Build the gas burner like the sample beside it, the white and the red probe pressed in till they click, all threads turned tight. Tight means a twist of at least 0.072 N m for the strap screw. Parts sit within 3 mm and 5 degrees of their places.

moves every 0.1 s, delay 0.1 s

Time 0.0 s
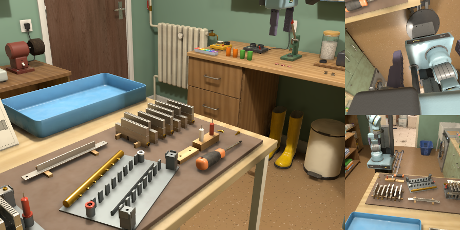C523 R568539466499600501565500576072e647489445

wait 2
R501500501 B500500501
R501500502500501500500 B501500503
R502500503 B501500505
R502500504500501500500 B501500506
R503500505500501500500 B501500507
R504500506500502500500 B501500508
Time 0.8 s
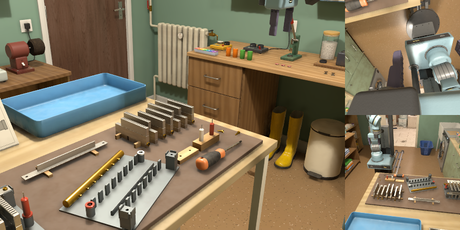C523 R568539466499600501565500576072e647489445

R504500507500502500500 B502500509
R505500507500502500500 B502500511
R504500507500502500500 B502500512
R506500508500503500500 B502500513
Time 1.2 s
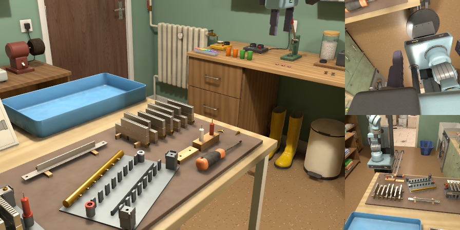C523 R568539466499600500565500576072e646489444

R506500510500503500500 B503500514
R506500511500503500500 B503500516
R507500510500504500500 B503499517
R508500511500504500500 B503499517
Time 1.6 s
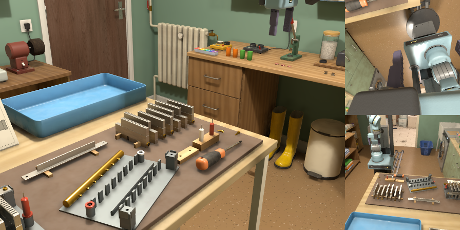C523 R568539466499600500565500576072e646489444

R508500513500504500500 B503500518
R507500512500504500500 B503500520
R508499512500504500500 B504500520
R509500513500504500500 B504499521
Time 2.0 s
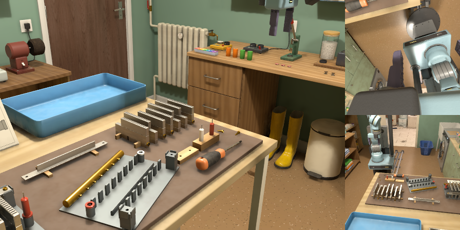C523 R568539466499600500565500576072e646489443

R508501514500504500500 B504499522
R510499515500504500500 B504500523
R508500513500504500500 B504499522
R509501515500505500500 B504499523
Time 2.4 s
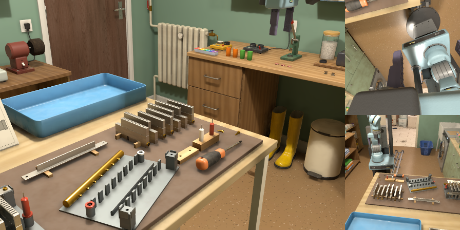C523 R568539466499600500565501576072e646488443

R510500515500505500500 B504499524
R509500513501505500500 B504499524
R511499516500505500500 B505499524
R509500514500505499500 B505499524
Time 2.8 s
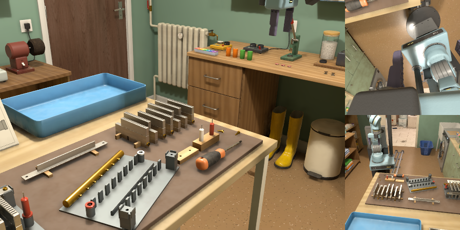C523 R568539466499600501565500576072e646488442

R509500515500505499500 B504499525
R509500515500505500500 B504498524
R510500515500505501500 B504498524
R509500515500504500500 B504499524
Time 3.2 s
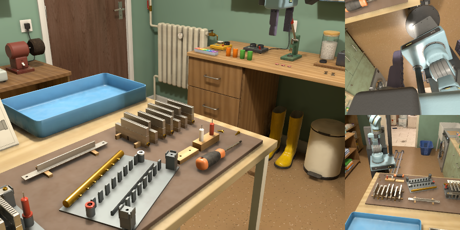C523 R568539466499600500565500576072e646488442

R509500514500504500500 B504499524
R509500514500505500500 B504498524
R509500514500505500500 B504498523
R509500513500505500500 B504498523
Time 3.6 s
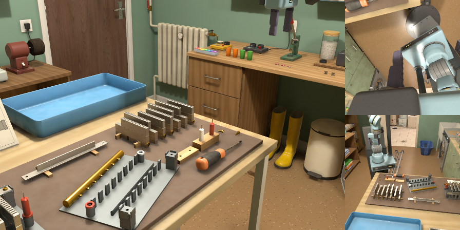C523 R568539466499600500565501576072e646487442

R508500513500504500500 B504498523
R508500513500504500500 B504498522
R507500512500504500500 B503498521
R508500512500504500500 B503499520
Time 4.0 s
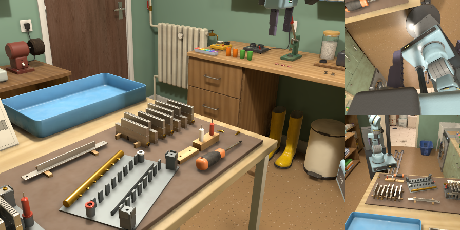C523 R567539466499600500565501576072e646487442

R507500511500504499500 B503499519
R506500510501504499500 B503498518
R507500512500504500500 B503498518
R506500509500503500500 B502498517
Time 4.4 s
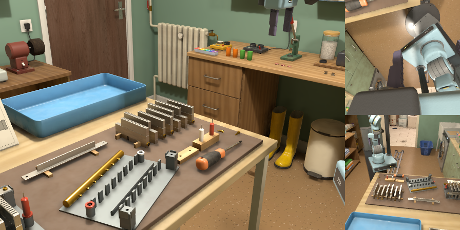C523 R568539466500600501565500576072e645487442

R505500509500503500500 B502499516
R505499508500503500500 B502499514
R504500507500503500500 B502498513
R505500508 B502499512
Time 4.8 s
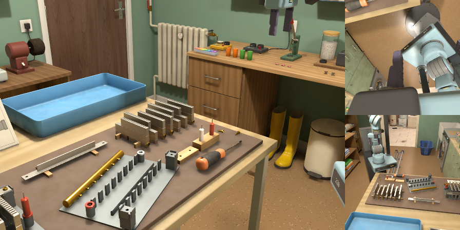C523 R567539466499600500565500576072e645487441

R503500506500502500500 B502499511
R503500505500502500500 B501499510
R503500506500502500500 B501499509
R502500503 B500500507
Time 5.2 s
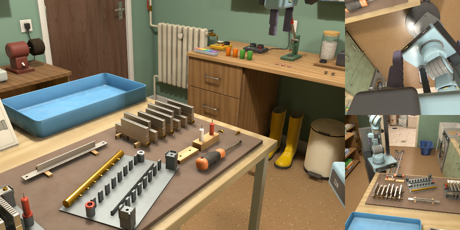C523 R568539466499600500565500576072e645487441

R501500503500501500500 B500500505
R502500502 B500500504
R501500502 B500500503
hold
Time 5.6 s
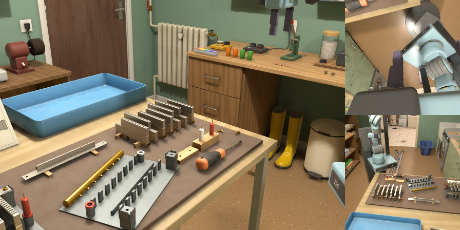C523 R568539466499600500565500576072e646487441

hold
hold
hold
R500495500e500495500
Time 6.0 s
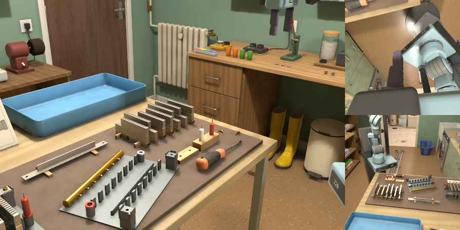C523 R568539466499600500564500577072e646487441

R500488500e500488500
R500481500e500482500
R500475500e500479500
R500474500e500479500
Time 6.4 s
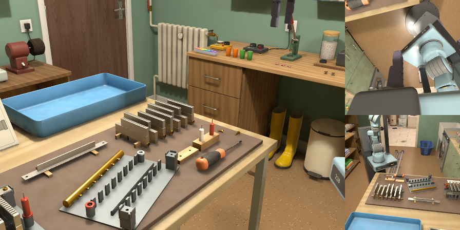C523 R568532466499600500564500577072e646483441

R500478500e500480500
R500481500e500480500
R500481500e500480500
R500481500e500480500
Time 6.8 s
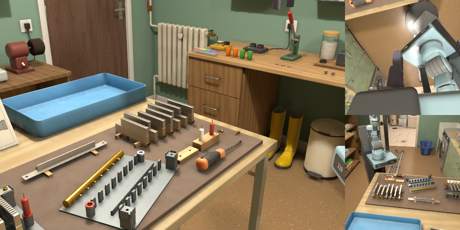C523 R568522466499600500564500577072e646473441

R500484500e500479500
R500492500e500485500
hold
hold
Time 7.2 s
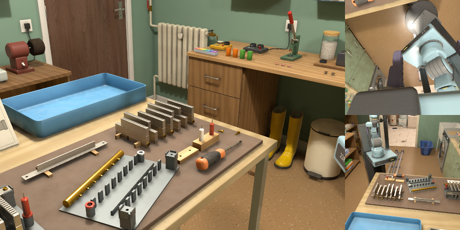C523 R568517466499600500564500577072e646465441

hold
hold
R500494500
R499490500
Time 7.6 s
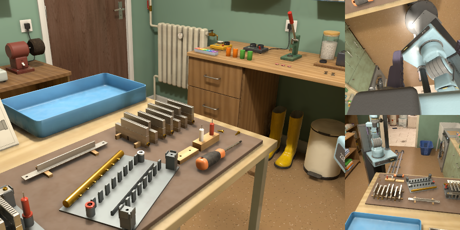C523 R568517466499600500564500577072e646465441

R494499499500498500500
R487514497500495500500
R479533496500493500500
R475546495500492500500
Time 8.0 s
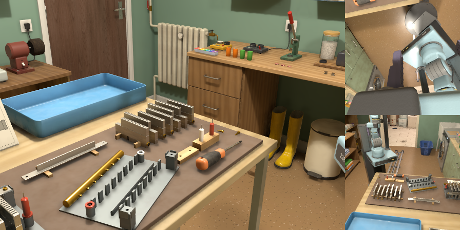C523 R564519465499600500561500580072e643465441

R472553494500491500500
R471555493500490500500
R471555493500490500500
R472553494500491501460
